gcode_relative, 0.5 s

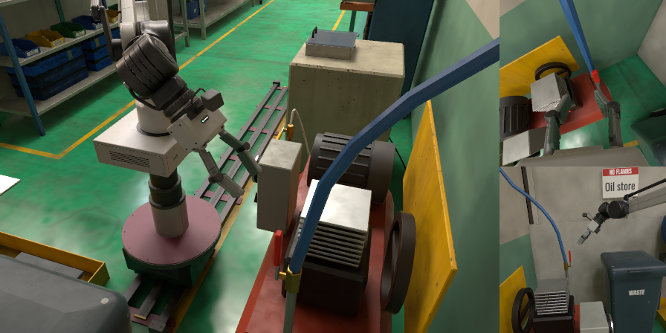R 594 -604 1122, 67 -2 -74, -21 -96 -17, 48. Base. Camera 769 -1091 1518, -26 77 -58, 95 33 0

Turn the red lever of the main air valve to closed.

G91 G1 X8.0 Y-16.9 Z-9.0 A-4.4 B0.3 C6.1 S47.6
